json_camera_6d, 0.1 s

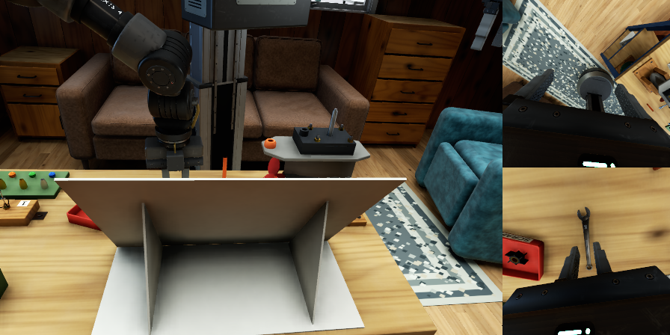R -164 49 713, -9 84 54, 97 -6 24, 25. L 553 -291 759, -8 84 54, -79 27 -55, 110. Base. Camera 484, 8 -84 -54
{"right": {"position": [-0.164, 0.049, 0.713], "rotation": [-0.235, -0.539, 0.809, 0.968, -0.057, 0.244], "gripper": 0.025}, "left": {"position": [0.553, -0.291, 0.759], "rotation": [0.604, 0.470, -0.643, -0.793, 0.270, -0.547], "gripper": 0.110}, "base": [0.000, 0.000, 0.000]}

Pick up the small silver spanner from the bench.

{"right": {"position": [-0.165, 0.070, 0.723], "rotation": [-0.236, -0.539, 0.808, 0.968, -0.058, 0.245], "gripper": 0.025}, "left": {"position": [0.553, -0.291, 0.758], "rotation": [0.604, 0.470, -0.643, -0.793, 0.270, -0.547], "gripper": 0.110}, "base": [0.000, 0.000, 0.000]}
